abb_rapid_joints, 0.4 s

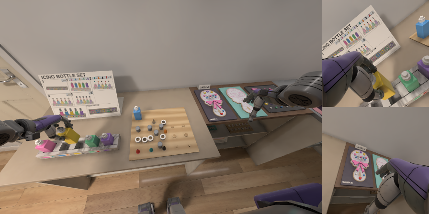R joints 110 104 -111 127 50 -64 62, 332 -450 1062, 0 0 -100, 88 -48 0, 96, tips 15 -12 123, 21 106 124, 4 106 125, -13 107 122. L joints 76 90 -92 116 55 -36 38, 384 379 988, 0 0 -100, -100 10 0, 36, tips 15 -20 124, 23 -71 125, 6 -71 125, -10 -42 56. Torso joints 537. Base. Camera 84 -12 1430, 65 -10 -75, -15 -99 0
T_ROB_R: MoveAbsJ [109.7,104.2,-110.6,126.9,50.2,-63.7,61.7], vmax, fine, tool0;
T_ROB_R: g_MoveTo 96.0;
T_ROB_R: Set_thumb [15.0,-12.1,123.1];
T_ROB_R: Set_index [21.1,105.7,124.2];
T_ROB_R: Set_middle [4.0,106.3,125.3];
T_ROB_R: Set_ring [-12.5,106.7,121.6];
T_ROB_L: MoveAbsJ [75.5,89.6,-92.2,115.6,55.3,-35.7,37.7], vmax, fine, tool0;
T_ROB_L: g_MoveTo 36.2;
T_ROB_L: Set_thumb [15.3,-19.7,124.4];
T_ROB_L: Set_index [23.1,-70.9,125.3];
T_ROB_L: Set_middle [6.1,-70.8,125.3];
T_ROB_L: Set_ring [-10.1,-42.3,55.7];
Set_torso [536.7];
Set_base [0.0,0.0,0.0];

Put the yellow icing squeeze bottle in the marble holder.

T_ROB_R: Set_thumb [14.9,-12.0,123.1];
T_ROB_L: MoveAbsJ [70.8,86.3,-94.6,112.7,43.2,-32.4,50.1], vmax, fine, tool0;
T_ROB_L: g_MoveTo 21.4;
T_ROB_L: Set_thumb [17.4,-48.1,116.4];
T_ROB_L: Set_index [21.7,-57.1,121.5];
T_ROB_L: Set_middle [5.7,-56.3,120.3];
T_ROB_L: Set_ring [-10.0,-42.4,55.6];
